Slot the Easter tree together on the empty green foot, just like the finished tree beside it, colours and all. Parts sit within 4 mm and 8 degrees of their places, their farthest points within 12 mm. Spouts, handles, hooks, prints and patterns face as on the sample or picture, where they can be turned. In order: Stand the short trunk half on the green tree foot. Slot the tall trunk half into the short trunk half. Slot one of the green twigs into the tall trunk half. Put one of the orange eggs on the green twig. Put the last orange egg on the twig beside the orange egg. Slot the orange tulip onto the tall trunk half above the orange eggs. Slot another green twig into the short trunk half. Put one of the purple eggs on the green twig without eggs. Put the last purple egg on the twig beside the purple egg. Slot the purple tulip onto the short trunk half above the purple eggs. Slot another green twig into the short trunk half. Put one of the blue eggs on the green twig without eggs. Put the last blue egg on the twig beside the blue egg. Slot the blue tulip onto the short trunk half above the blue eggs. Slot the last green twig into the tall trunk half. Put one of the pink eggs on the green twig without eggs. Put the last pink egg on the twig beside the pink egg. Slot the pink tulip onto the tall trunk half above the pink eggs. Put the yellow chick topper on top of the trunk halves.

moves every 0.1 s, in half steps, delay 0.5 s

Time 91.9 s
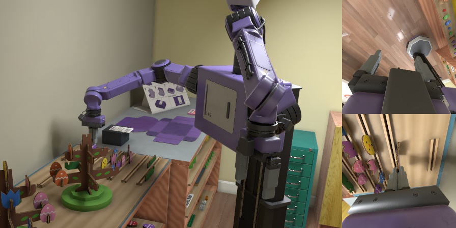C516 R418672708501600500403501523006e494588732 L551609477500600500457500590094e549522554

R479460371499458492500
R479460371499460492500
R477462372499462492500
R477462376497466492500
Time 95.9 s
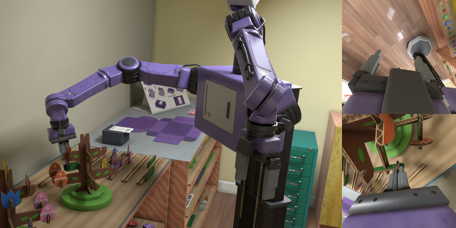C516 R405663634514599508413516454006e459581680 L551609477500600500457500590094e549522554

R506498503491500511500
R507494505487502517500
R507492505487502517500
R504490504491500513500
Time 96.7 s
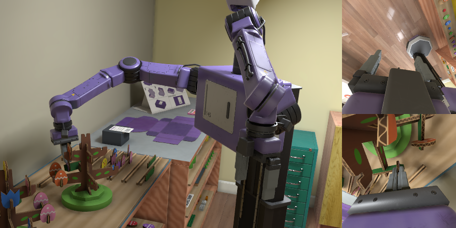C516 R406665635508600503412509454006e461581686 L551609477500600500457500590094e549522554

hold
hold
R502500500500500500519
hold
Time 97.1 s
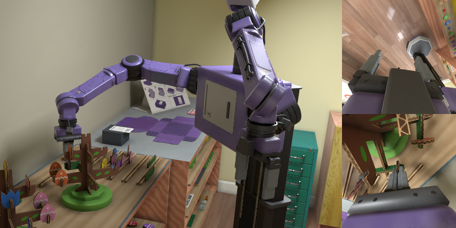C516 R407663635501600499411501454006e462580692 L551609477500600500457500590094e549522554

hold
hold
R500492500
R500478500
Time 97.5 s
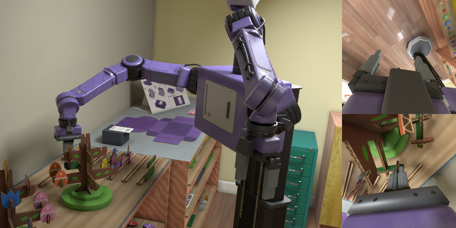C516 R407663635501600498411500454006e462580692 L551609477500600500457500590094e549522554

R502456504
R505438512500502500500
R517440535500504500508
R534466563498506500500
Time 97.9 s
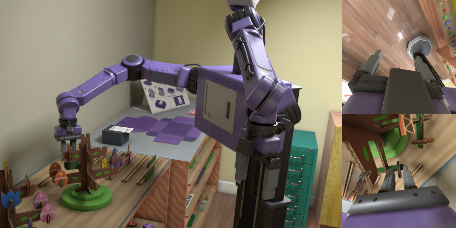C516 R407663635501600498411500454025e462580692 L551609477500600500457500590094e549522554

R548496592496510498500
R558518613496514498500
R563530623496516498500
R565534625496518498500
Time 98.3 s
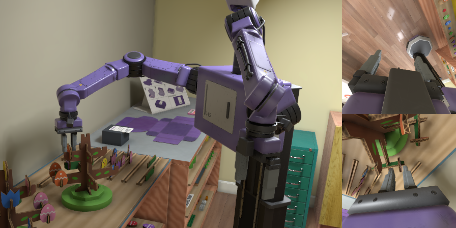C516 R408654636501600498411500454025e463576694 L551609477500600500457500590094e549522554

R567534625494520499500
R567532625494522499500
R567534625494522499500
R565534625494522497500e623562557
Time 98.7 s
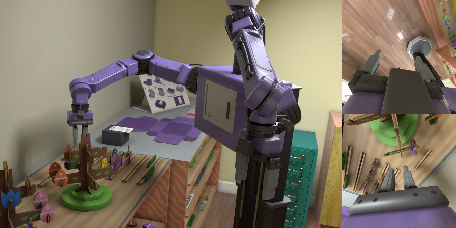C516 R417654654501600495408499461032e472576711 L551609477500600500457500590094e549522554

R565534627494522497500e622552542
R565534629496522496500
R567534627496522496500
R567534627496520496500
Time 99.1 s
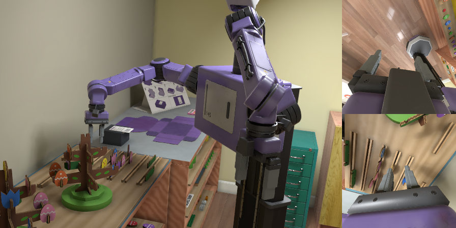C516 R429660677500600491404497473033e491586730 L551609477500600500457500590094e549522554

R563532625496516496500
R561530619496514498500
R553530602498510498500
R541528579500508498500
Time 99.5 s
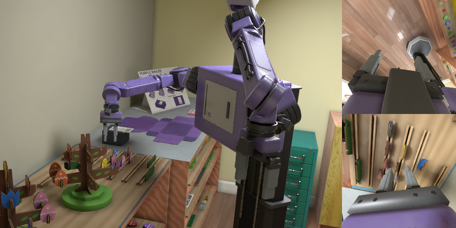C516 R441666701500599486401498487033e515597739 L551609477500600500457500590094e549522554

R526526550
R512522525
R503514508
hold
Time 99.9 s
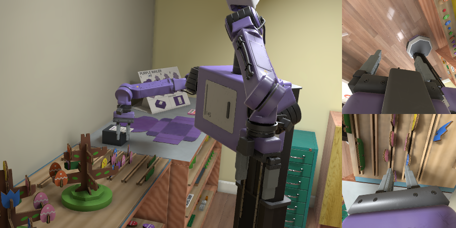C516 R452672724499598482400499497033e533600741 L551609477500600500457500590094e549522554

hold
hold
R502512498500502500500
R502526498
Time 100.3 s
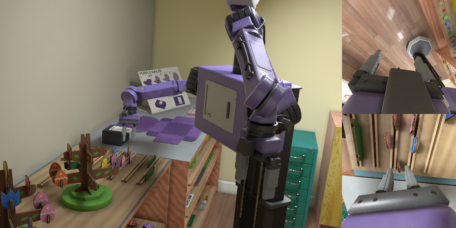C516 R457676732500598482400500500033e538601740 L551609477500600500457500590094e549522554

R502538498
R502540500
R500532500
R500522500
R500510498
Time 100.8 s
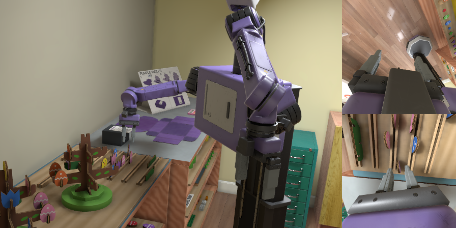C516 R457678732500598483400500501033e538601740 L551609477500600500457500590094e549522554

R500504500500500500468
R500500500
hold
hold
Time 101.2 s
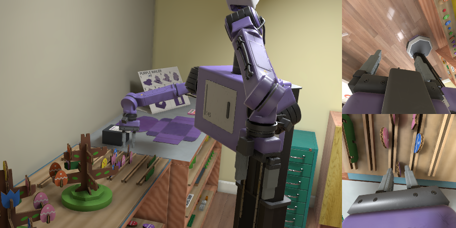C516 R457685732500598483400500501033e537604740 L551609477500600500457500590094e549522554

R500498500
R502484500
R500470498
R497454486
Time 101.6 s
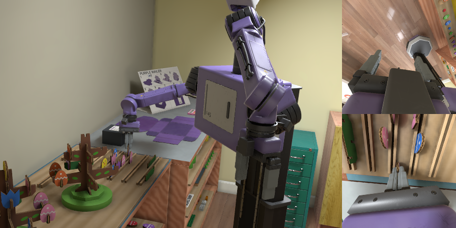C516 R457686732500598483400500501006e536604740 L551609477500600500457500590094e549522554

R489448469498496500500
R476448434498492502500
R463452403498486502500
R455454379498482502500
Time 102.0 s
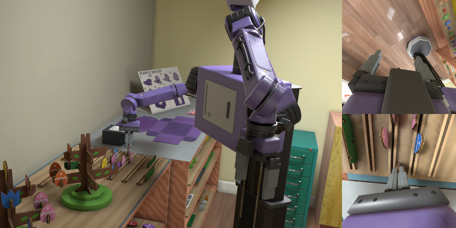C516 R457684732500598483400500501006e537604740 L551609477500600500457500590094e549522554

R453454372496478504500
R452454368494476505500
R452454368495474507500
R452454368495472507500
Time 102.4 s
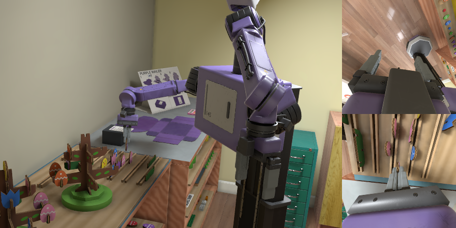C516 R454675724499598482400499498006e537601740 L551609477500600500457500590094e549522554

R452454370495472507500
R450454370495474507500
R450454370495474507500
R453454372495476507500
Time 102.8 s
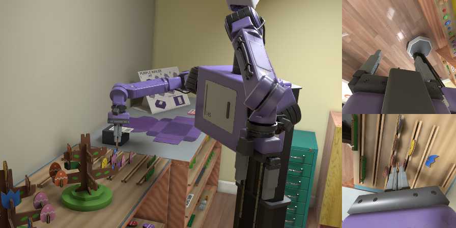C516 R445666700500598480401497483006e525599741 L551609477500600500457500590094e549522554

R455456377495480507500
R461466395494486505500
R469482416496490504500
R477506442496494502500
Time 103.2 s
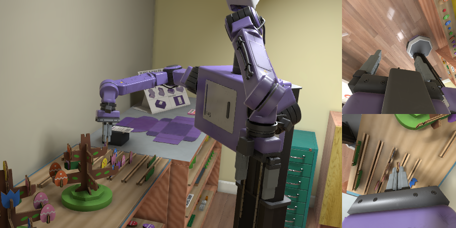C516 R437658675500598478406492466006e506594737 L551609477500600500457500590094e549522554

R485524463498496502500
R492528483
R497522494
hold
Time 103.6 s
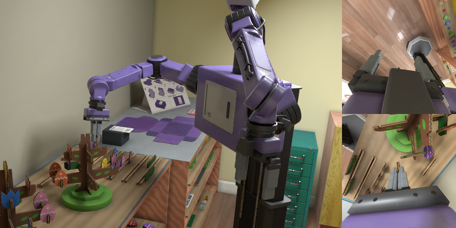C516 R429650653500597476411489455006e487583727 L551609477500600500457500590094e549522554

hold
R500502500
hold
hold
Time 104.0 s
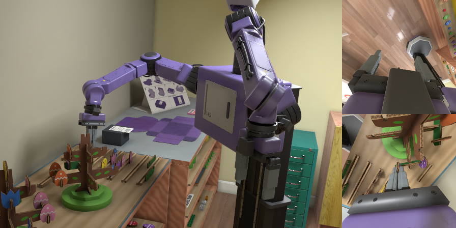C516 R426654646500597475413488453006e480579721 L551609477500600500457500590094e549522554

hold
R500508502
R500518502498502500500
R502524500
R502524500500502502500
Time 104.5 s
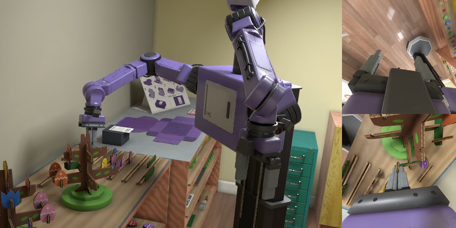C516 R426655646500597475413487453006e480579721 L551609477500600500457500590094e549522554

R502520498
R502518500500500502500
R500512500
hold
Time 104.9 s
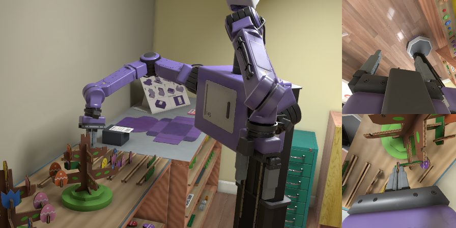C516 R426657646500597474412487454006e480579721 L551609477500600500457500590094e549522554

hold
hold
R500504500498500500500
R498506502496500500500
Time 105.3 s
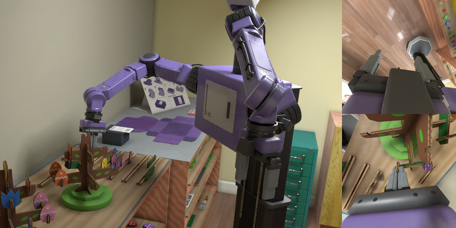C516 R427661646499597474412487454006e480580720 L551609477500600500457500590094e549522554

R498510502
R498512500
R498516498
R498516496
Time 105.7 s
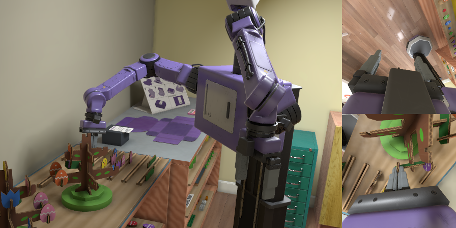C516 R427661646499597474412486454006e480580720 L551609477500600500457500590094e549522554

R498514496
R500510496
R500508498
R500506500500500498500
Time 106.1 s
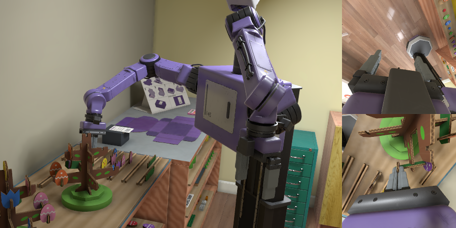C516 R427663647499596472412486454006e480581721 L551609477500600500457500590094e549522554

R498502500503502494500
R496498498509502489500
R496494496513502487500
R496492496511500485500
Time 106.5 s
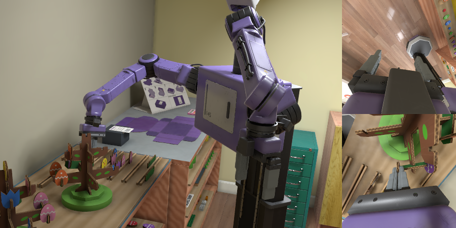C516 R427665646499596472412486454006e479581720 L551609477500600500457500590094e549522554

R498492498509500489500
R498492498505500493500
R500494500
hold
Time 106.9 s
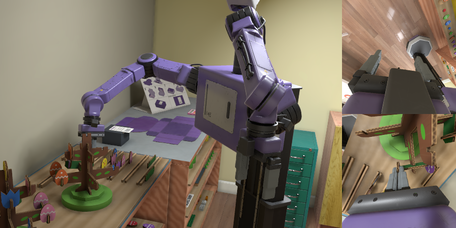C516 R426665646503597475411491455006e477580718 L551609477500600500457500590094e549522554

hold
hold
R500500500500500498519
hold
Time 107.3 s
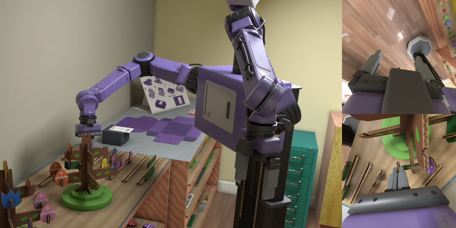C516 R426664645509598481411499454006e474578713 L551609477500600500457500590094e549522554

hold
hold
R500496500
R500482500
R502466500500502500500
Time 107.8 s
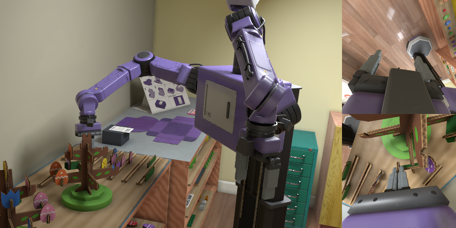C516 R426663646509598481411499454010e474578713 L551609477500600500457500590094e549522554

R505448506502504500500
R512444517504510500508
R526468542508520499500
R542506565512532499500
R551538580514542499500
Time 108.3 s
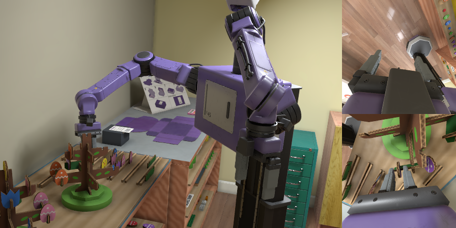C516 R426662646510598481411500454025e474578713 L551609477500600500457500590094e549522554

R553550582516550499500
R553554582516554501500
R553554580516554501500
R555556581516552503500
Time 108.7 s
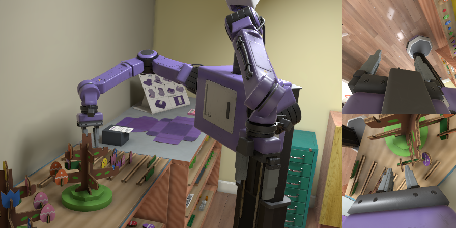C516 R428653649508598482408501460033e478576718 L551609477500600500457500590094e549522554

R555556583516550503500
R549554574512540503500
R537548557508526501500
R521536532504512500500
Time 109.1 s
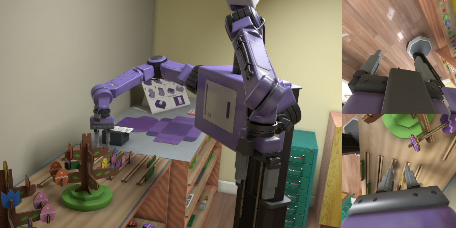C516 R437662664504599490401503490033e490585729 L551609477500600500457500590094e549522554

R509524513502506500500
R500512502
hold
hold
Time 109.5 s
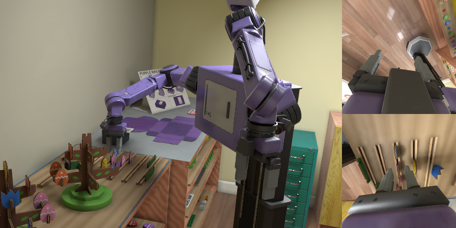C516 R447672679500600498403501523033e505595737 L551609477500600500457500590094e549522554

hold
R500510498
R500524496502498500500
R498536496
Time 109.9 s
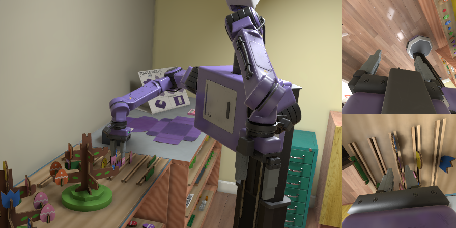C516 R450677683500600500404500529033e509597738 L551609477500600500457500590094e549522554

R498540498
R500530500
R500520500
hold
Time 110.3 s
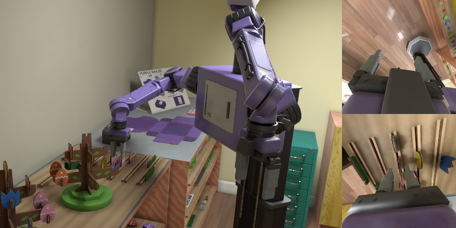C516 R450678683500600500404500529033e508597738 L551609477500600500457500590094e549522554

R502504500500500500468
hold
hold
hold
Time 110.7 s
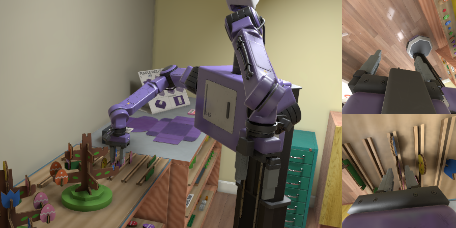C516 R450685683500600501404500528033e504595736 L551609477500600500457500590094e549522554

R500498500
R500486500
R500470498
R495450490498504500500
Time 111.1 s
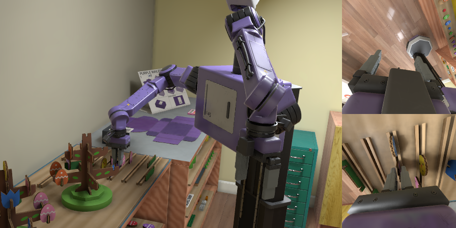C516 R450686683500600501404500528005e503595736 L551609477500600500457500590094e549522554

R488434479500508500500
R472420452500518500500
R458414429500526498500
R448410414498536498500
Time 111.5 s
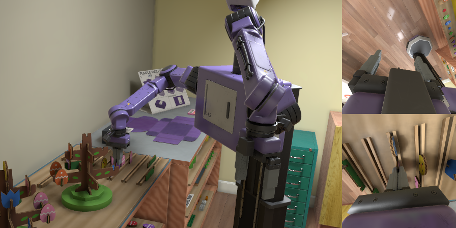C516 R450685683500600501404500528006e504595736 L551609477500600500457500590094e549522554

R448410410498542498500
R448408408498548498500e419432445
R450408408498550498500
R450408408496552498500
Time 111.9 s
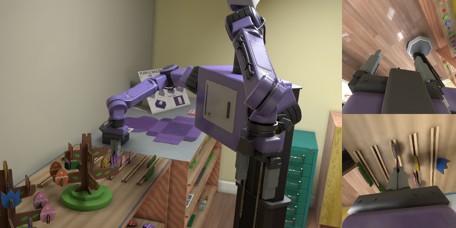C516 R447672677500600500406500535006e504595736 L551609477500600500457500590094e549522554

R448408408496550498500
R448412410498544498500
R452418416498538498500
R459432427498528498500
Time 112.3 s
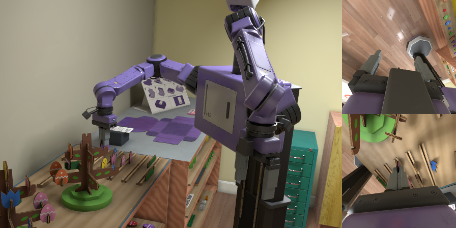C516 R437655660501600499420502560006e487582727 L551609477500600500457500590094e549522554

R467452443498518500500
R476486460500510500500
R486514477500506500500
R493524491
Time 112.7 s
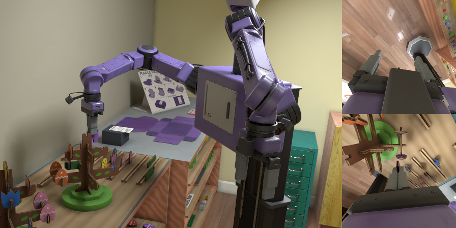C516 R427638643502600497443504582006e476571714 L551609477500600500457500590094e550522554

R496518498
R500510500
hold
R502502500
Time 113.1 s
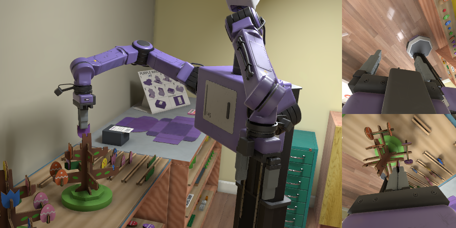C516 R421630632503600496453504588006e470565702 L551609477500600500457500590094e550522554

hold
hold
hold
R498508502500502500500
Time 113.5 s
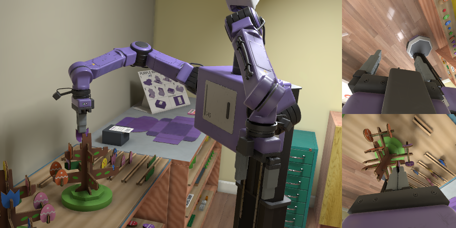C516 R421634632503600496453505588006e469566701 L551609477500600500457500590094e550522554

R496516502
R498520502
R500518500
R500516500
R500516498
R500516498
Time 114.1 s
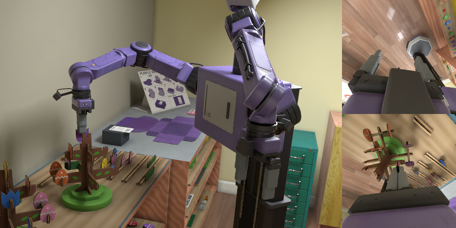C516 R421634632503600496454505588006e469566701 L551609477500600500457500590094e550522554

R502518500
R500520500
R500520500
R502518498
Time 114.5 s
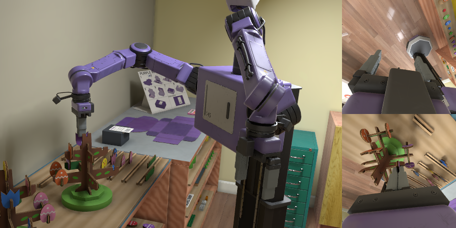C516 R420638632503600496454505589006e468567700 L551609477500600500457500590094e550522554

R504516496502500502500
R505516492504500502500
R507514487506500503500
R507510487
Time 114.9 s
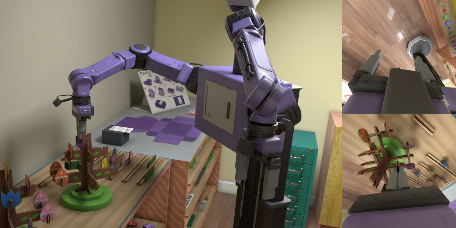C516 R420640632502600496454505589006e468568700 L551609477500600500457500590094e550522554

R505508490504500502500
R503510494
R502508496
R500506500
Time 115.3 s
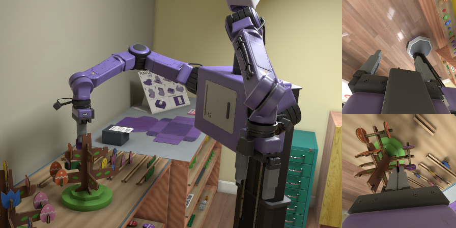C516 R421643631502600497454503589006e467569699 L551609477500600500457500590094e550522554

R498502502
hold
hold
hold
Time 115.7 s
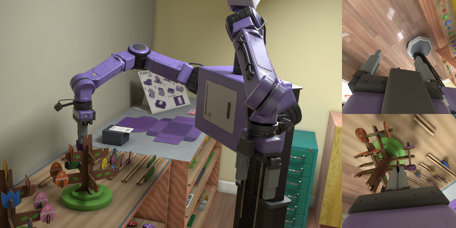C516 R422643629500600500454500589006e466568697 L551609477500600500457500590094e550522554

R500502500500500500518
hold
R500500500
hold
